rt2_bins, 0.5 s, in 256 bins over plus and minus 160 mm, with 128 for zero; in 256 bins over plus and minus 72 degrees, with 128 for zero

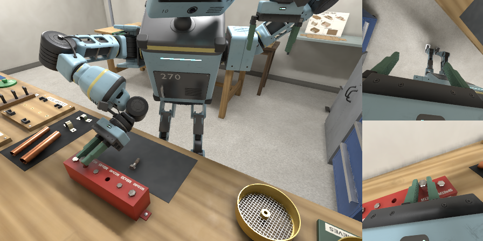R 613 -233 100, 77 -54 -34, -58 -82 0, 21. L 323 287 352, 0 0 -100, 0 -100 0, 110. Base. Camera 968 60 504, -81 -5 -58, -8 100 2

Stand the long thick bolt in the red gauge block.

0 128 128 114 128 128 128 255 128 128 128 128 128 128 0 128 128 128
